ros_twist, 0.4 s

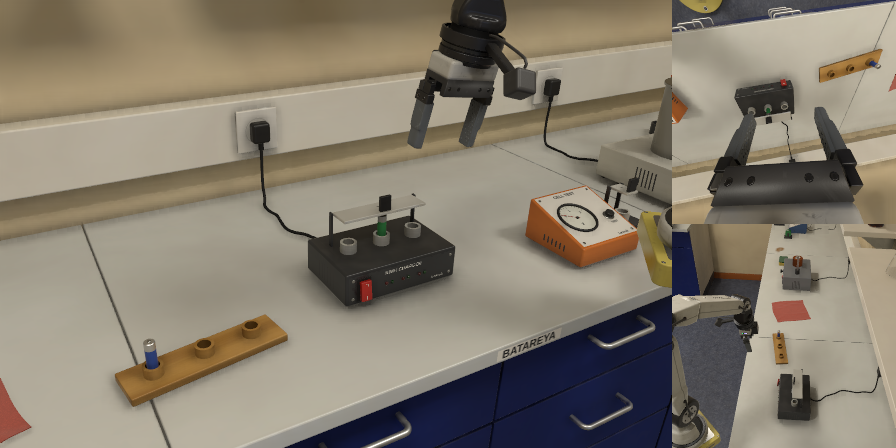R 451 100 1157, 19 2 -98, 67 72 14, 68. Camera 374 803 1387, 25 -86 -45, -96 -28 1

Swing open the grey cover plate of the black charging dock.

twist: {linear: {x: 0.047, y: -0.089, z: -0.032}, angular: {x: 0.22, y: -0.12, z: -1.71}}
gripper: {position: 0.058}
